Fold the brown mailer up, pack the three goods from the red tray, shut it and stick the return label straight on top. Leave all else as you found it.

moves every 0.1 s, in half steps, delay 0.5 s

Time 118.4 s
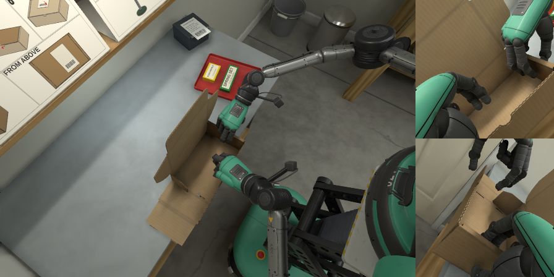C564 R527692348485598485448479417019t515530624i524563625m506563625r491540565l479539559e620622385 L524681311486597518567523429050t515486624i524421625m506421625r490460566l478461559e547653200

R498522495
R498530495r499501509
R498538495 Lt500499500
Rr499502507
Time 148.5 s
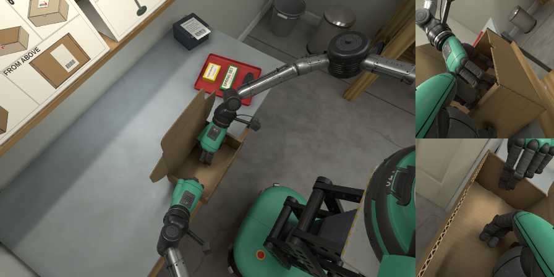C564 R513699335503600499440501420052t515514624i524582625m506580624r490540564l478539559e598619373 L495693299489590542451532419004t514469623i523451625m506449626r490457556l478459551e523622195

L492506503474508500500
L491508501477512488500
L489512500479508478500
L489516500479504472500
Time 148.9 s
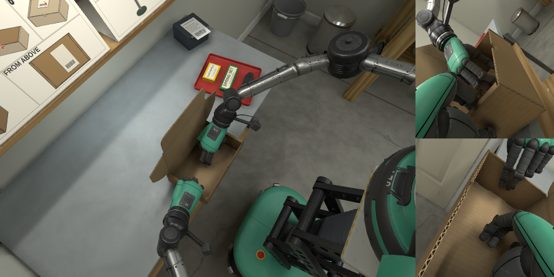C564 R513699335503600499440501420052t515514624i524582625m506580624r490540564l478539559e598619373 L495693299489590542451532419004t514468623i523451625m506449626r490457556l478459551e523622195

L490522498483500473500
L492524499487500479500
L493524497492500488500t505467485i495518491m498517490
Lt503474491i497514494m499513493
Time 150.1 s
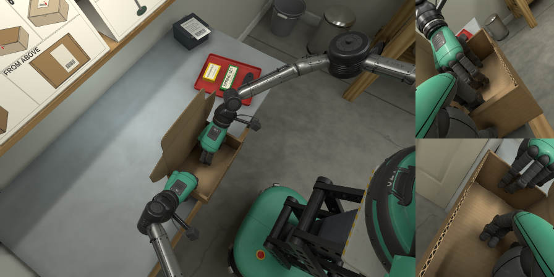C564 R513699335503600499440501420052t515514624i524583625m506580624r490540564l478539559e598619373 L495693299508598518449519416007t515470624i523449626m506449625r490456555l478459551e516619208

Lt500499501i501496500r500502508
Lt500496500r500501508
L498526499t500495500r500501512l500500502
L498528499r500500512
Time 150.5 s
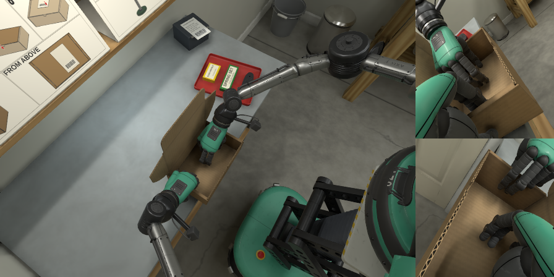C564 R513699335503600499440501420052t515514624i524583625m506580624r490540564l478539559e598619373 L495694300507598518448519416015t515473623i523443625m506444624r490456555l478459551e516620208

Lm501500500l500500502
L499530502r500498512
Ll501500502
hold
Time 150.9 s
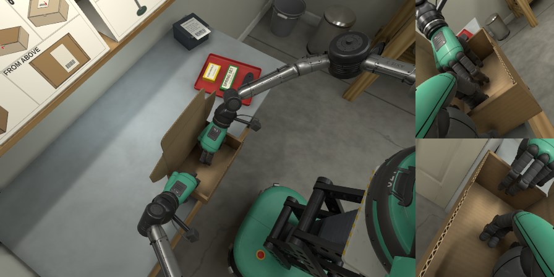C564 R513699335503600499440501420052t515514624i523582625m506580624r490540564l478539559e598619373 L494693299507598519449520416021t515473624i524437626m506437625r490460560l479461556e516619207

R505522504t500501500i500495500m501498501 L501530503r499498511
R503490503t501507500i500492500m501495501l501500499 L499518502
R503454503t501515499i500488500m500492500r500500497l501500497 L497508501r499497510
R495418502t501519497i499488499m500490498 L498508504r499497509
R498412506t501517497i499490499m500490498r500500497l501500497e506446522 Lr500498507
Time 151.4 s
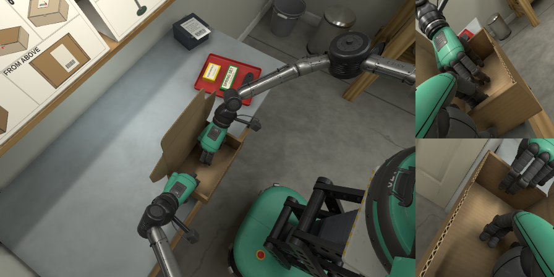C564 R513699335503600499440501420052t515514624i523582625m506580624r490540564l478539559e598619373 L494693299506598520449520416019t515470624i524437626m507437625r491461565l479461559e517619207

R513428521497496503500t499494502i501502501m500501502r500500504l500500503 Lr500498506
R531452539491494505500t499495502i501501501m500502502r500500504
R544482555486492507500t500502500i500497500m500498500r500501501l500500501 L504512502m499501500r500498504
R549510559484492508500t500502500i500495500m500496500r500500501l500500501 L504512502i500501499r500499503
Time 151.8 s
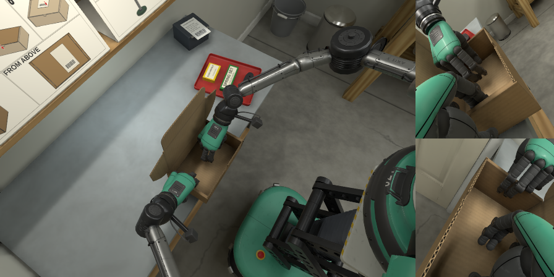C564 R514693335505600500440503420034t516524623i523573625m506574624r490540563l479539557e599617375 L493692299508598518449520416019t515470624i524437626m507437625r490460570l479461559e516619206

R532538542t500502501i500496500m500496501 Lr499499502
R513556516496498500500t499499501i500498500m500497501e507526494 Lr499499501
R504568502t498495502i500499500m501500500e490524487
R504580495t497498501i500497499m500498498r500500499l500500499 Lt500498500i500502500r500500496
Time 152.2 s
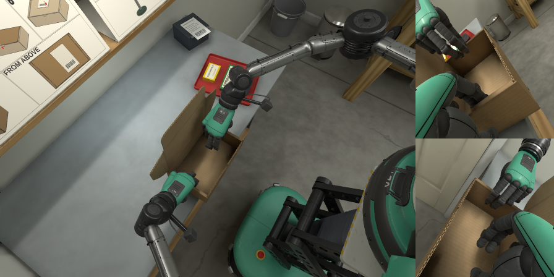C564 R518679340502600496442498418028t515527624i524569625m506571625r490540565l479539559e605609381 L493692299508598518449520416020t515470624i524436626m507436625r490460572l479461559e516619207

R492504503500500500500t497499502i500496499m500497498r500500498l501500498 L492504503500500500500t500496500i500504500r500500495 B500500500
Rt496495504i500498499m500498499
R487502501499502502500t498489505i500502501m500501501r500500501l500500501 Lt500496500i500504500
Rt499490502i500505501m500503501 Lt500497500i500499500
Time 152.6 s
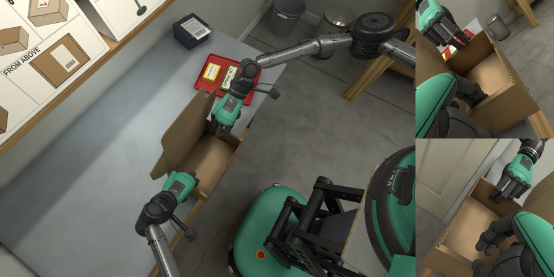C564 R523681348497599490445490417012t518538621i523564625m506565625r490540566l479539559e613613385 L494692299508598518449519416019t515470624i524437625m506436626r490459571l479461559e516619207

Rt498489503i500505501m500503501r500500502 L503500497t500497500
Rt498488503m500502501 Lt500497501
Lt500497500
Rt500498500 Lt500496500
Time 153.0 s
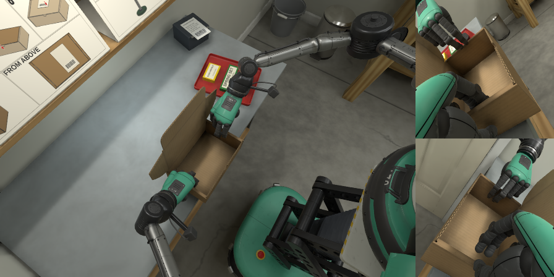C564 R522681348498600490445491417009t517538622i523561624m506563624r490540564l479539558e613613385 L493692299508598518449519416014t515467624i524440625m506437625r490459566l479461559e516619207

Rt500501499 Lt500498499i500501500m500501500
R498496499t500499499i500503500m500503500 Lt501492497i499504499m500504498r500500498l500500499
R496488500t500497500i500505500m500504500 Lt501485494i498508498m500508497r500500497l500500497
R499484502m500504500 Lt502481492i498509496m500509496
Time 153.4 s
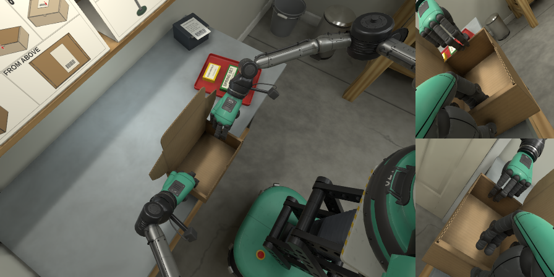C564 R523682348498600490444491417025t515526625i523566625m506567625r490540566l478539559e613613385 L493692299508598518449519416011t515463625i524439625m506437625r490459566l479461559e516619207

R512490503500500504500 Lt502483493i499509497r500500497l501499497
R520496504501502507500e527490513 Lr500500497
R514500502 Ll501499498
Lr500500497l500500498
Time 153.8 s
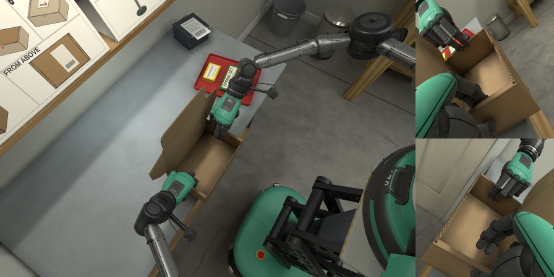C564 R522681348498600490444491417028t515525624i523568625m506568625r490540566l478539559e613613385 L493692299508598518449519416007t516461624i524439625m506438625r490459565l479461559e516619207

R501502498 Ll500500498
hold
Lr500499497l500499498
hold
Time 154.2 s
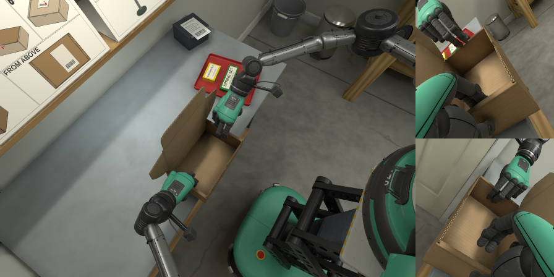C564 R524679349494599491444490418034t515523625i523571625m506571625r490540566l478539559e616612386 L493692299508598518449519416005t515459623i524440625m506439624r490459562l479460555e516619207

R504498500
R504496500
R503498499 Lr500499499l500499499
hold
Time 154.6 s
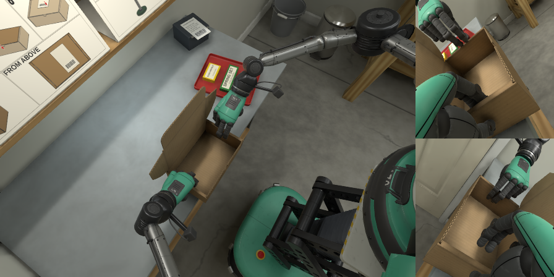C564 R524680349494599491444490418034t515523625i523571625m506571625r490540566l478539559e617611387 L493692299508598518449519416005t516459623i524440625m506439624r490459559l479460553e516619207

hold
R500504500t500502500m500499500
R500526500t500506500i500495500m500495500
R500550500
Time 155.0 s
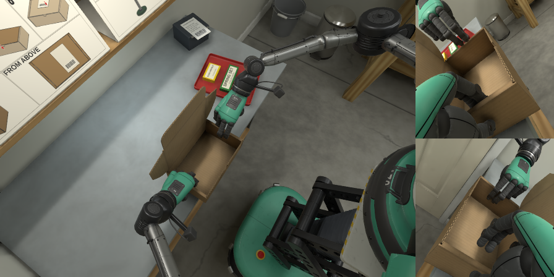C564 R525679349494599491444489418034t515523625i523571625m506571625r490540566l478539559e617611387 L493692299508598518449519416005t516459623i524440625m506439624r490459557l478459551e516619207

R501556498i500495500m500495500
R501546498t501503499i500499499m500498499
R500530500t501509498i500496499m500496498r500500498l501500499
R500514500t500504500i500496500m500495500r500501500l501500500
Ri500498501m500497501r500500501
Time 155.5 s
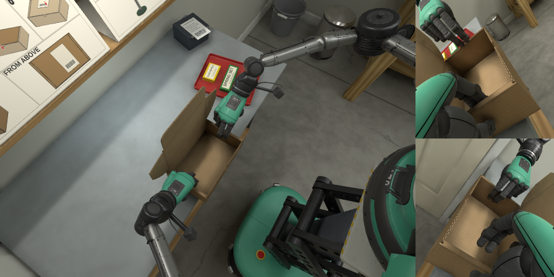C564 R525681349494599491444490418030t515525625i523570625m506570626r490540566l478539559e617612387 L493692299508598518449519416005t516459623i524440625m506439624r490458556l478458551e516619207

R502504501t500495501i500497501m500497501l500500501
R502502501500500500500i500496500m500495500 L497500501
R503500499t500497500i500494500m500495500 L500500500
R514498493i500494500m500495500 L512498492
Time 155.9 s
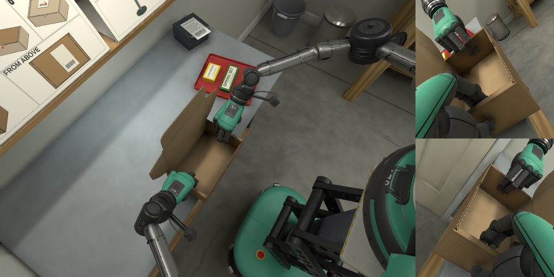C564 R525691349495599491444490418019t515532624i523565625m506565624r490540565l479539559e616618384 L493692299508598518449519416005t516459623i524440625m506439624r490458556l478458551e516619207

R523498486500498500500i500495500m500499500e514490508 L523498486500498500500
R520500489i500494500m500501500 L519498486
Rt500506498i499497498m500496498r500500499
Rt501514497i498493497m499492497r500500497l500500498
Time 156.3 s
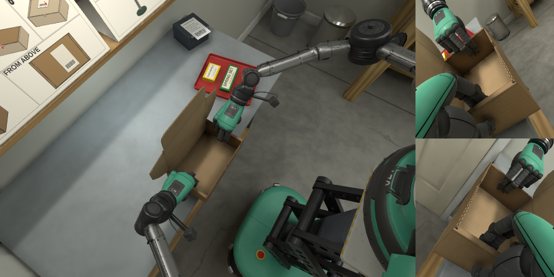C564 R525691349494599491444489418015t515530624i524561626m506560625r490540566l479539559e616618384 L493692299508598518449519416005t516459623i524440625m506439624r490458556l478458551e516619208

Rt502519494i498490495m499489495l501500497 L497500501t501485494r500499499
Rr500500497
R502498501t501516494i498490496m499490495r500500497l501501497 B504500500
Rr500500497 B512500500
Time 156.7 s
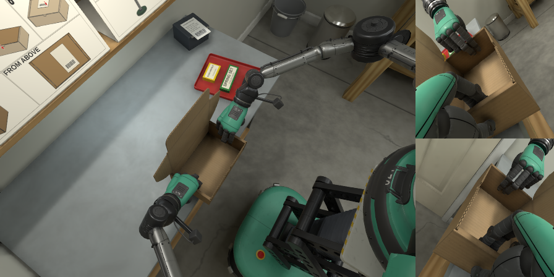C564 R528691347494599491445489417012t515529624i524556626m507557626r490540566l479539560e618616386 L496692297508598518450519416005t516459623i524440625m506439624r490458556l478458551e517618204

Rr500500497l500500498 B520500500
Rr500500497l500500498 B527500500
B532500500
Rr500501498l500501498 B535501500
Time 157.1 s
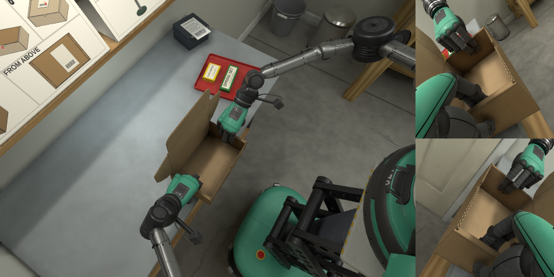C564 R528691347494599491445489417005t515535623i524555625m506555625r490540563l479539557e618616386 L496692297508598518450519416005t515459623i524440625m506439624r490457556l478458550e517618204

B536501501
B536500501
Rr499501499l500501499 B533500500
B528500500
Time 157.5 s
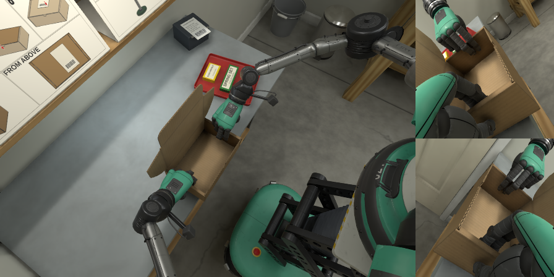C564 R522691351494599491445489417004t515536623i524555625m506555625r490540559l479540554e612616390 L490692301508598518450519416005t515459623i524440625m506439624r490457556l478458550e511618208

B521500500
Rr500501499 L503498497500500500500 B513500500
hold
hold
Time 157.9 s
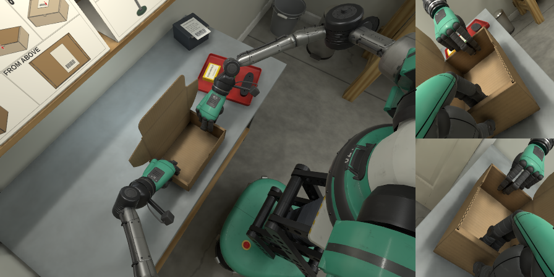C564 R509691359494599491445489417004t515536623i524555625m506555625r490541558l479541552e599616398 L477692309508598518450519415005t515459623i524440625m506439624r490457556l478458550e498618216

hold
L501498498
hold
hold
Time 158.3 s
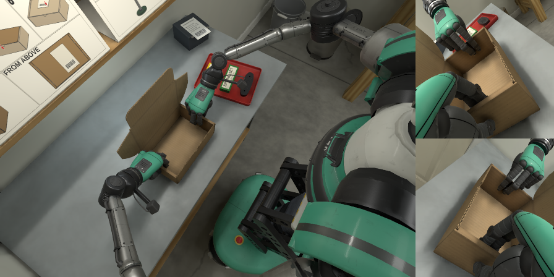C564 R501691364494599491445489417004t515536623i524555625m506555625r490542557l478542552e591616403 L469692315509598517450519415005t515459623i524440625m506439624r490457556l478458550e490618221

hold
hold
Rt501510497i498493498m500493497
Rt500502499i500498499m500498499 L500500500
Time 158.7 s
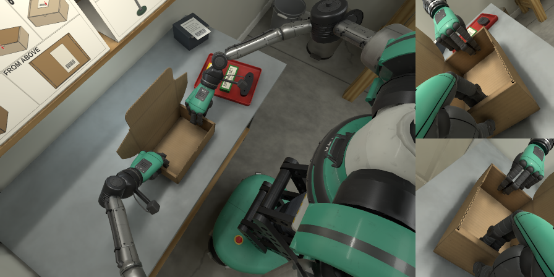C564 R501691364494599491445489417004t515536623i524555625m506555625r490542556l478542551e591616403 L470692314508598518450519415005t515459623i524440625m506439624r490457556l478458550e490618221

R500500500t500499500i500501500m500501500 Li498510496
Rt500499500i500501500m500501500
Rt500498500i500502500m500502500
Rt500498500i500502500m500502500
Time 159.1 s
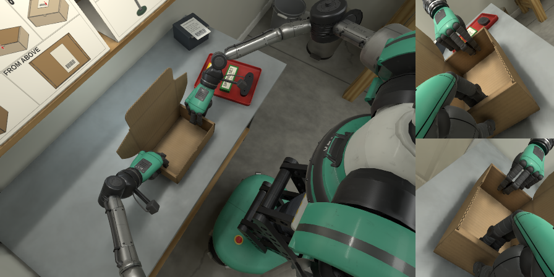C564 R501691364494599491445489417004t515536623i524555625m506555625r490542556l478542551e591616403 L469692314508598518450519415005t515459623i524440625m506439624r490457556l478458550e490618221

Rt500493500i500510499m500509499r500499502l500499502
Rt500493501i500510500m500510500r500497503l500499504
Rt500496501m500507500r500499506l500499503
Ri500502500r500500504l501498503
R501490498t500497500i500503500m500503500r500499503l501498503
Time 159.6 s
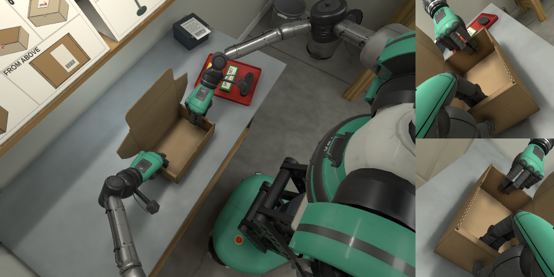C564 R501691364494599491445489417009t515533623i524557626m506557626r490542556l478542551e591616403 L469692314508598518450519415005t515459623i524440625m506439624r490457556l478458550e490618221

R503462497t500496500i500504500m500504500r500500502l501499503
R507436499i500503500m500503500r500500502
R513426505500506500500t500493500i500507500m500507500r500500502l500500502
R516434509500514500500t500488500i500511500m500511500r500500502
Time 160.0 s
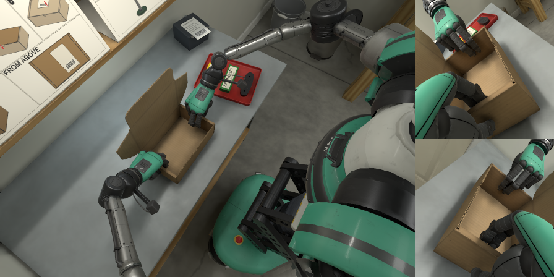C564 R501691364494599491445489417026t515527624i524567626m506567625r490540560l478540555e591616403 L469692314508598517450519415005t515459623i524440625m506439624r490457556l478458550e490618221

R517454516500524500500e538464518
R517474522500532500500e539466516
R517484527500536500500
R517488527500538500500
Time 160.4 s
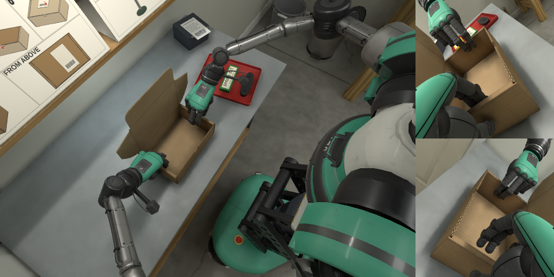C564 R502684364494599491445489417032t515523624i524571625m506571625r490540564l479539558e593613405 L469692314508598518450519415005t515460623i524440625m506439624r490457556l478458550e490618221

R519488527500538500500
R523488529500536500500
R533490531500536500500
R540492534500536500500
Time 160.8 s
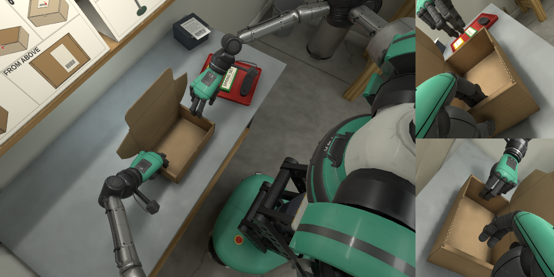C564 R505674367492599493432489427054t515512624i524581625m506581625r490540566l479538559e601606408 L469692314508598518450519415005t515460623i524440625m506439624r490457556l478458550e490618221

R544492536499538502500
R546492534499538502500
R548494535500538500500
R548496535500536500500
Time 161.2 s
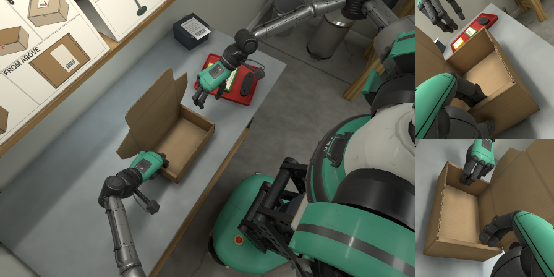C564 R509671373490599495415489449055t515512624i524581625m506582625r490540566l479539559e610601410 L469692314508598518450519415005t515460623i524440625m506439624r490457556l478458550e490618221

R546496534500536500500
R546494534500538500500
R548494535500538500500
R548496535500538500500 Lt502486495
